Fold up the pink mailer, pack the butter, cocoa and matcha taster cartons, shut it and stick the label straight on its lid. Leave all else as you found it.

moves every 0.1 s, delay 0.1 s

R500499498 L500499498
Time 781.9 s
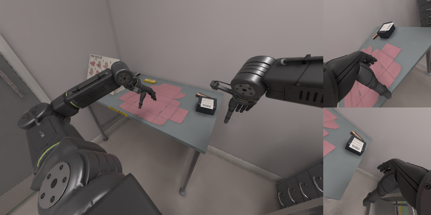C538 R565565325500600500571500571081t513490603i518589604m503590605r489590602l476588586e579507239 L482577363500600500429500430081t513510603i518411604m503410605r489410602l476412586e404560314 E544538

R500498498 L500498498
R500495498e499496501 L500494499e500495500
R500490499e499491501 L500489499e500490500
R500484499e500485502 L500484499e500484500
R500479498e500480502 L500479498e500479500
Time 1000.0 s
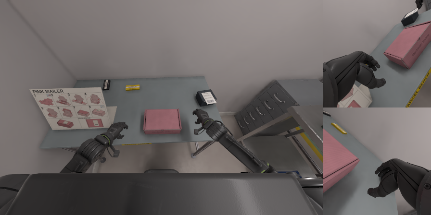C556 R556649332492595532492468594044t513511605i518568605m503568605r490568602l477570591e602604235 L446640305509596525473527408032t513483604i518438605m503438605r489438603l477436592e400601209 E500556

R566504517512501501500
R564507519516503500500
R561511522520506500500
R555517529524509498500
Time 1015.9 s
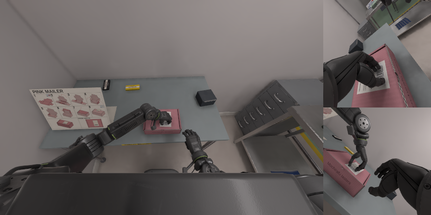C556 R531639296489583554484445582036t512515604i518564605m503563605r490564602l477566592e602600214 L506658327500600500404500471026t512480605i518442605m503441605r489441602l477439592e425609277 E500556

L499498499
L499496499
L499494499
L499491499
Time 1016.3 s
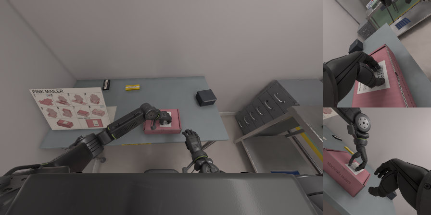C556 R531639296489583554484445582036t512515604i518564605m503563605r490564602l477566592e602600214 L506658327500600500404500471026t512480605i517441605m503441605r489441602l477439592e424609277 E500556

L499488499
L499490499
L500494499
hold
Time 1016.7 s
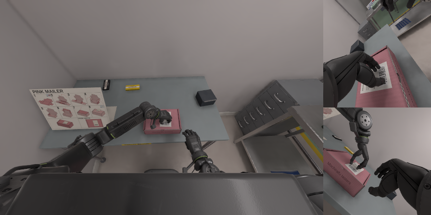C556 R531639296489583554484445582036t512515604i518564605m503563605r490564602l477566592e602599214 L505655327500600500404500471026t512480605i517441605m503441605r489441602l477439592e424609278 E500556

hold
hold
L500504499
L501509500
L501511500
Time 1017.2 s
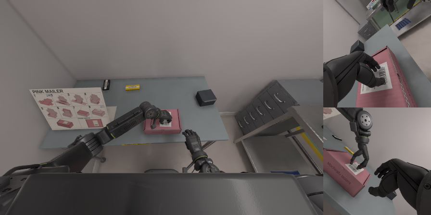C556 R531639296489583554484445582036t512515604i518564605m503563605r490564602l477566592e602599214 L506655327500600500404500471026t512480605i517441605m503441605r489441602l477439592e424609278 E500556

L501510500
L500508499
L500506499
hold
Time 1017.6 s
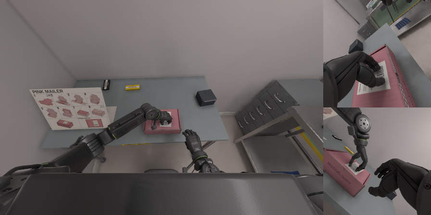C556 R531639296489583554484445582036t512515604i518564605m503563605r490564602l477566592e602599214 L506658327500600500404500471026t512480605i517441605m503442605r489441602l477439592e425609277 E500556

L499503499i501500500
L499501499
L499499499
L499496499
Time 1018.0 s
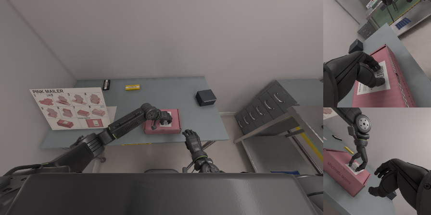C556 R531639296489583554484445582036t512515604i518564605m503563605r490564602l477566592e602600214 L506658327500600500404500471026t512480605i518441605m503442605r489441602l477439592e425609278 E500556

L499494499m501500501
L499490499
L499488498
L499490498
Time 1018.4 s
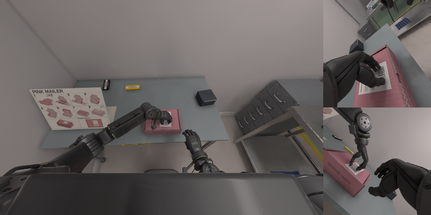C556 R531639296489583554484445582036t512515604i518564605m503563605r490564602l477566592e602599214 L506656327500600500404500471026t512480605i518441605m504441606r489441602l477439592e425609278 E500556

Lm499500499
hold
hold
hold
L499488499
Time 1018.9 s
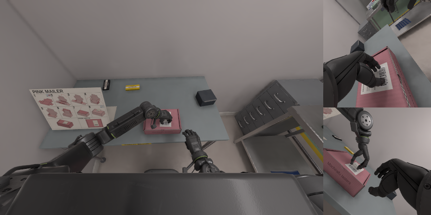C556 R531639296489583554484445582036t512515604i518564605m503563605r490564602l477566592e602599214 L506655327500600500404500471026t512480605i518441605m503442605r489441602l477439592e424608278 E500556

L497477498500499499500
L483469491501493498500
L468470483502487496500
L453477475503481494500
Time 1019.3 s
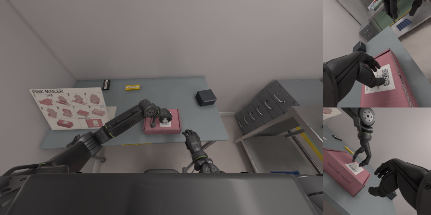C556 R531639296489583554484445582036t512515604i518564605m503563605r490564602l477566592e602599213 L505649326501600500405501469026t512480605i518441605m503441605r489441602l477439592e422608277 E500556

L446485470503477493500
L442491468504476493500
L441493467504475493500
L441493468505475493500
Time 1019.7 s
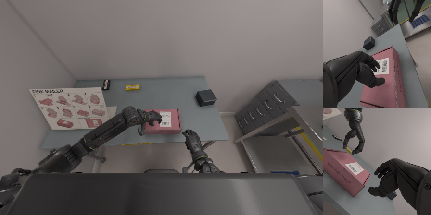C556 R531639296489583554484445582036t512515604i518564605m503563605r490564602l477566592e603599214 L489643318507600505415509447026t512480605i518441605m503441605r489441602l477439592e405607262 E500556

L443494468505475494500
L448494470505477495500
L454495473505480496500
L461496477505484497500
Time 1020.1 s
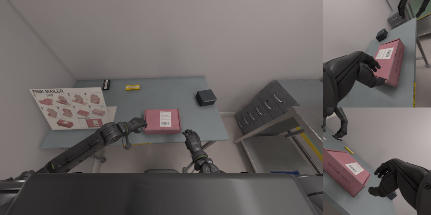C556 R531639296489583554484445582036t512515604i518564605m503563605r490564602l477566592e603599214 L468640308513598514437519425026t512480605i518441605m503441605r489441602l477439592e388597236 E500556

L469497482504487498500
L480498488503491499500
hold
hold
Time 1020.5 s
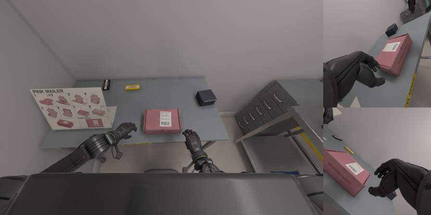C556 R531639296489583554484445582036t512515604i518564605m503563605r490564602l477566592e603600214 L459639303513597520448524418026t512480605i518441605m503441605r489441602l477439592e385592227 E500556

hold
hold
hold
hold
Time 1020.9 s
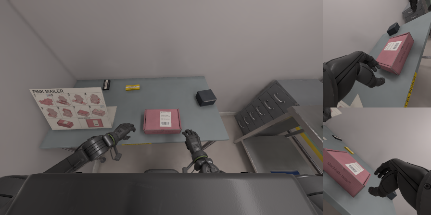C556 R531639296489583554484445582036t512515604i518564605m503563605r490564602l477566592e603600214 L458639303513597521450524417026t512480605i518441605m503441605r489441602l477439592e385592225 E500556

hold
hold
hold
hold
